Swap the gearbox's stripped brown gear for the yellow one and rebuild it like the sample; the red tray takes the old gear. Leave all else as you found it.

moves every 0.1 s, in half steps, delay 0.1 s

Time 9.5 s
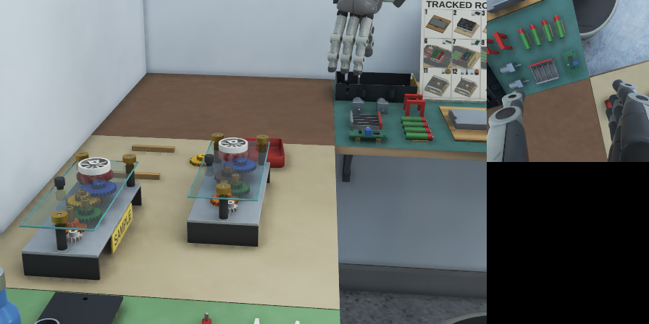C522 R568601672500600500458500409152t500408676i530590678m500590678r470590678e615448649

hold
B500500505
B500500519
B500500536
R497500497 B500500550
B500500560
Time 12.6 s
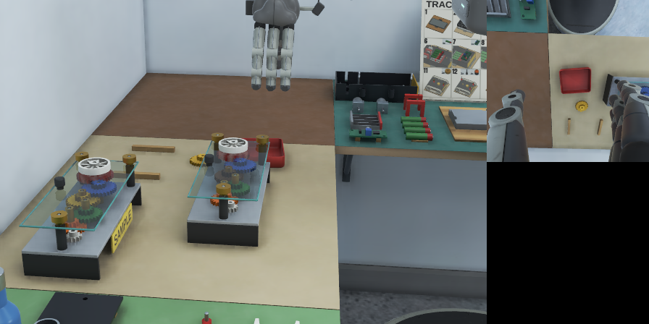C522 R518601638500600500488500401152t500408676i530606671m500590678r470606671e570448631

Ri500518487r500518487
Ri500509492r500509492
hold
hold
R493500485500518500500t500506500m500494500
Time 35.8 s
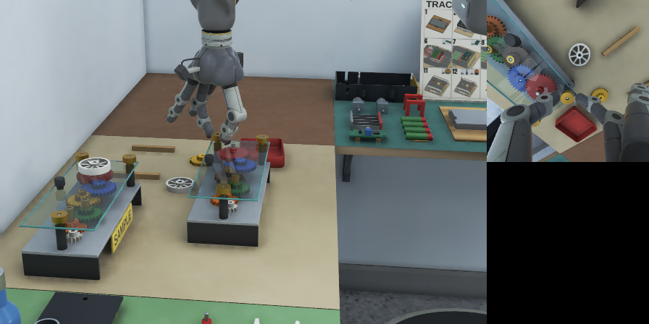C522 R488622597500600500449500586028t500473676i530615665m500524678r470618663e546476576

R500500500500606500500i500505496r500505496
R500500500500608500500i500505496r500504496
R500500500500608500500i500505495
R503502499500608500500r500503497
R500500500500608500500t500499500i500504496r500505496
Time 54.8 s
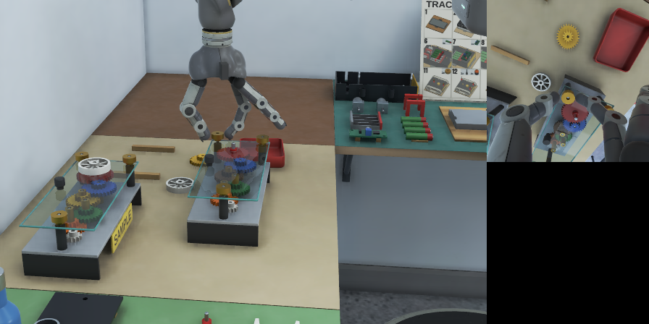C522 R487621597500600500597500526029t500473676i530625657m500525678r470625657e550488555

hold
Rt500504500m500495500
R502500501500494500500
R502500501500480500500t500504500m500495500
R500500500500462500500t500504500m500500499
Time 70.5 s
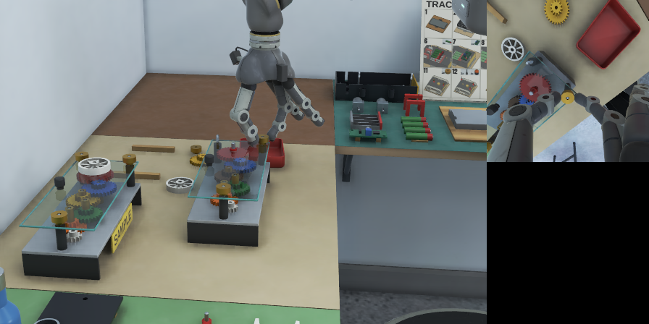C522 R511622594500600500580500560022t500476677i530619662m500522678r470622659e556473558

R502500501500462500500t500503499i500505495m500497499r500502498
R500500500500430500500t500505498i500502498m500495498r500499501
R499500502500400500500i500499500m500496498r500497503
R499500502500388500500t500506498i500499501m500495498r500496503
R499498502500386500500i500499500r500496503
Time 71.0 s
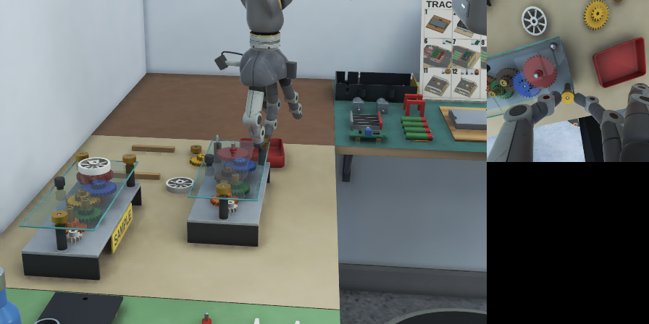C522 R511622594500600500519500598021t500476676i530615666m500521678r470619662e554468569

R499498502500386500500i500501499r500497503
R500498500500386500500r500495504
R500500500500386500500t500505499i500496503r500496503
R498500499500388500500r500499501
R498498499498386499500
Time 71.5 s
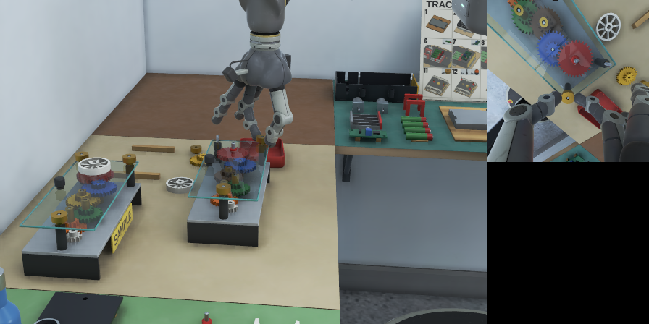C522 R511622594500600501421499561021t500477676i530613667m500521678r470611668e552464583

R500498500498386499500
R500500500500386500500
R500500500500386500500
R500500500500388500500
R500500500500388500500
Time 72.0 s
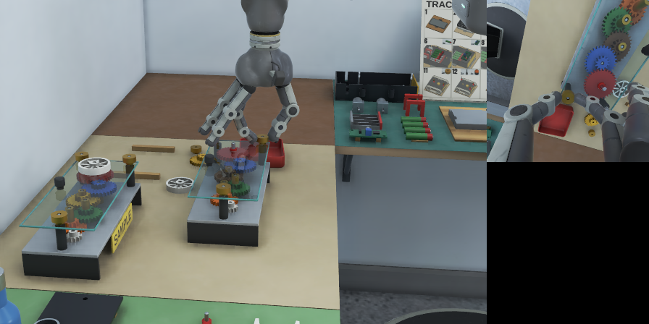C522 R510622594500600500410500456021t500477676i530611668m500521678r470614666e551463596

R501500498500386500500
R501500498500386500500
R502500501500388500500
R503500499501388498500
R503500499501386498500
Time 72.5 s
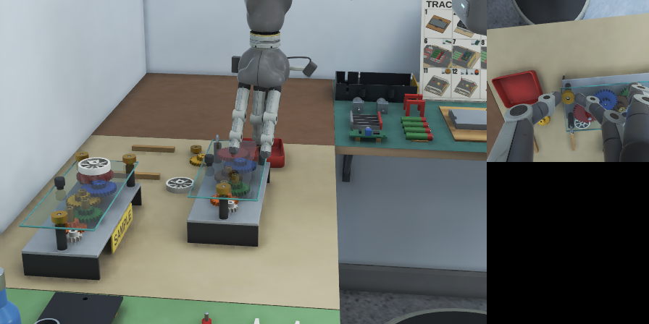C522 R511622594500600500498500400021t500477676i530611668m500521678r470614666e550463608

R502500501500386500500e499506536
R502500501500386500500
R503500499500394500500
R502500501500436500500
hold
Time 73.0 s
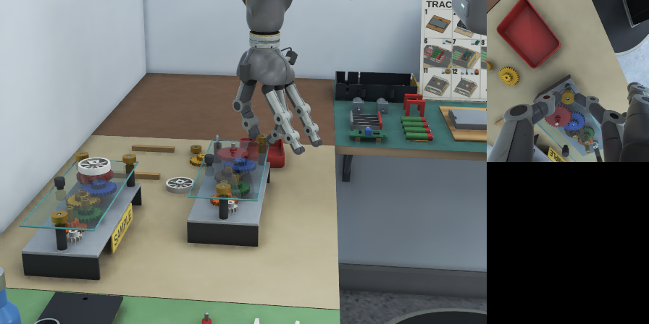C522 R511622594500600500579500438021t500477676i530611668m500521678r470614666e550465616

R502500501500498500500
hold
R502500501
R502500501500502500500t500504499m500496499
R502500501500506500500t500501500m500499500
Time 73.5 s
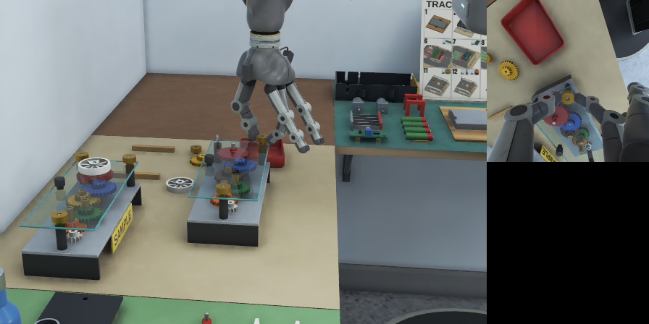C522 R511622594500600500581500441021t500477676i530611668m500521678r470614666e550465617

R502500501500518500500t500499500m500501500r500501500
R502500501500554500500t500498500m500502500r500501500
R501500498500592500500t500497500m500504500
R499500497500610500500t500497500
R498500499500612500500m500501500r500499501
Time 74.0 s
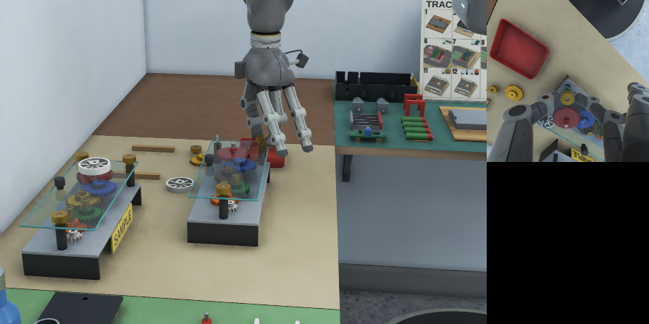C522 R511622594500600500541500409027t500474677i530611668m500524678r470616665e550464613

R497498501500612500500i500504497r500502498
R500498500500612500500t500499499i500508494r500506495
R500500500500610500500t500500499i500510492m500501500r500508493
R500500500500610500500i500509493r500507494
R500500500500610500500i500506494m500501500r500505496
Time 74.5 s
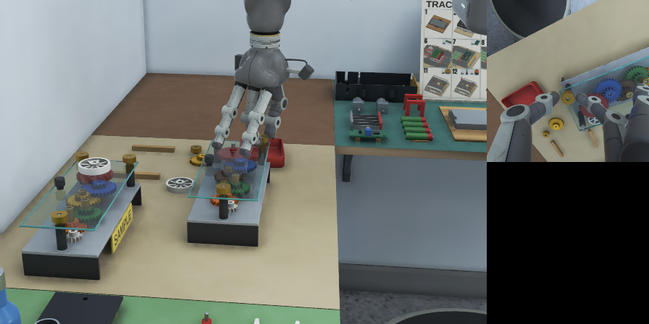C522 R511622594500600500439500421029t500472676i530619662m500525678r470620661e550463602

R500500500500610500500i500504496r500503497
R500500500500610500500
R500500500500612500500i500505496r500501499e504502455
R500500500500612500500i500505496
R500500500500610500500
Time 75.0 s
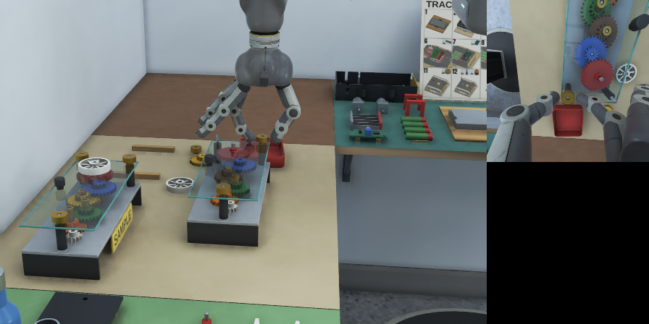C522 R511622594500600500404500528030t500473676i530622660m500525678r470625657e551463588

R499500502500610500500i500503497
R502500501500612500500
R500500500500610500500
R500500500500610500500
R500500500502610501500
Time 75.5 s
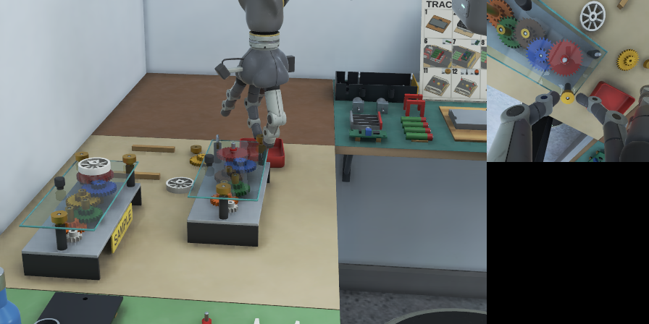C522 R511622594500600499479501598030t500473676i530625657m500525678r470625657e553466575

R502500501502610501500
R503500499500612500500
R500500500500612500500
R500500500500610500500
R500500500502602501500e513530441
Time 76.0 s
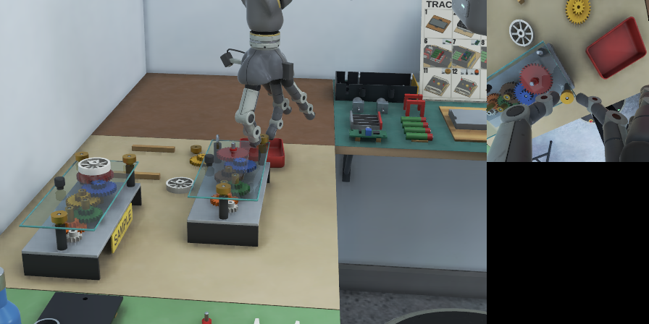C522 R511622594500600500569500572030t500473676i530625657m500525678r470625657e555470563

R500500500502562501500
R500500500500520500500
hold
hold
R501500498500496500500t500504500m500496500
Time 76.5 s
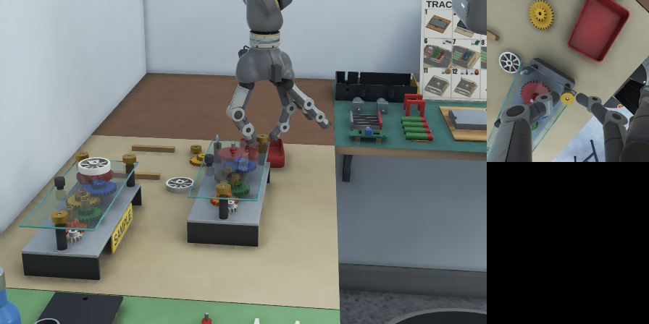C522 R511622595500600500592500540030t500473676i530625657m500525678r470625657e557475555

R501500498500492500500t500505500m500495500
R500500500500480500500t500505500m500495500
R501500503500462500500t500501500m500495500
R501500503500430500500t500502499m500498499
R502500501500400500500t500504499i500495504m500494498r500495504
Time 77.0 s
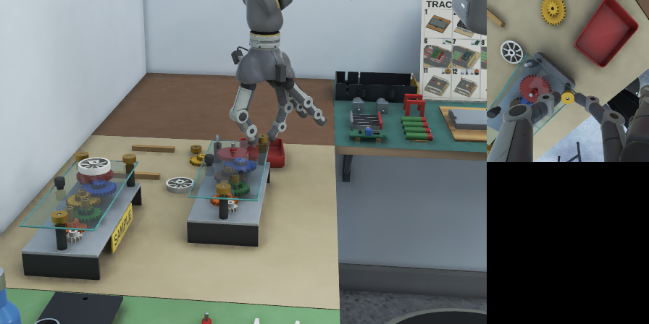C522 R511622594500600500580500560023t500475676i530625657m500521679r470625657e556473557

R500500500500388500500i500493506m500496498r500493506
R500500500500386500500t500505499i500493506m500495499r500493506
R500498500500386500500i500492506r500492506
R499498502500386500500i500492506r500492506
R499500502500386500500i500492505m500494498r500493505
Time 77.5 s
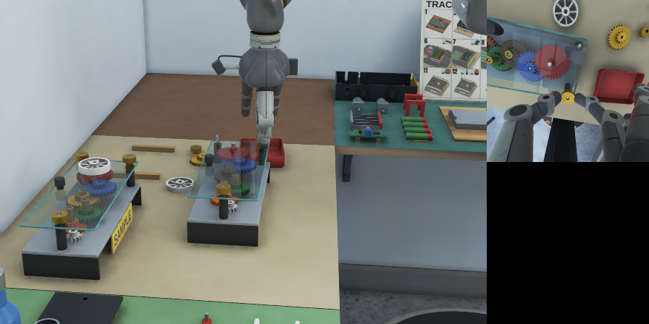C522 R511622594500600500473500596021t500476676i530615665m500521678r470615665e553466575

R500500500500386500500i500494504r500494504
R500498500498388499500
R500500500498388499500
R500500500500386500500
R500498500500386500500
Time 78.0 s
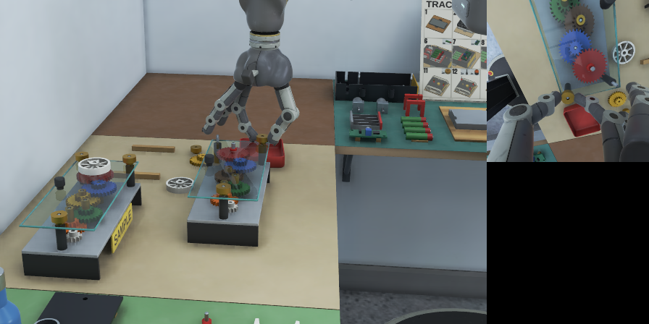C522 R511622594500600500405500530021t500476676i530609669m500521678r470609669e551463587

R501500498500388500500
R501500498500388500500
R500500500500386500500
R500500500500386500500
R503500499500388500500
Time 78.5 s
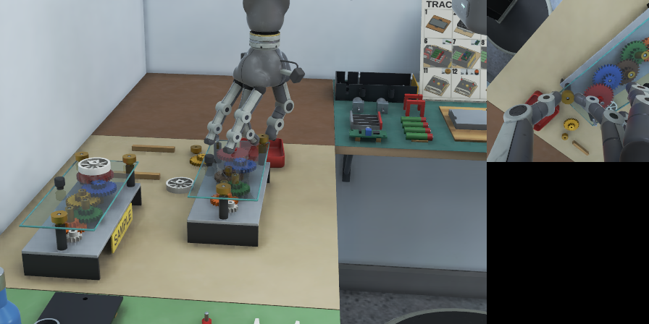C522 R510622594500600500431500428021t500476676i530609669m500521678r470609669e551463599

R503500499500388500500
R503500499501386498500
R502500501500386500500e500506534
R502500501500386500500
R502500501500394500500
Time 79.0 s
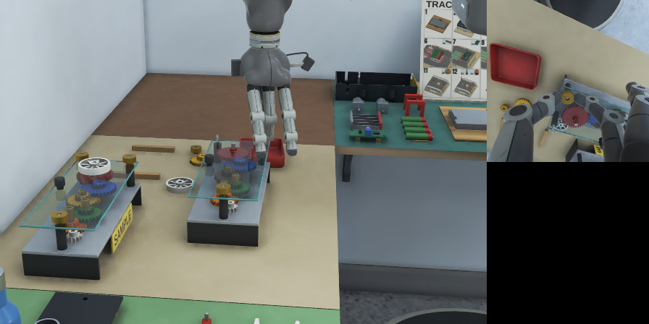C522 R511622594500600500533500406021t500476676i530609669m500521678r470609669e550464610

R500500500500436500500
R500500500500480500500
hold
hold
R502500501500514500500t500502499m500498499
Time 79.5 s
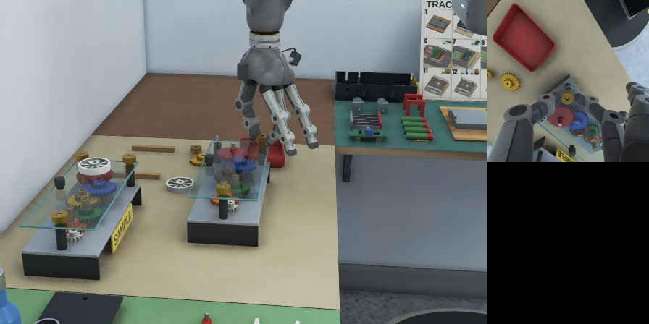C522 R511622594500600500567500426021t500476676i530609669m500521678r470609669e550465615

R502500501500532500500t500499500m500500501
R500500500500566500500t500498500m500502500
R500500500500600500500t500497500m500503500
R500500500500614500500t500497500m500503499
R498498499500616500500
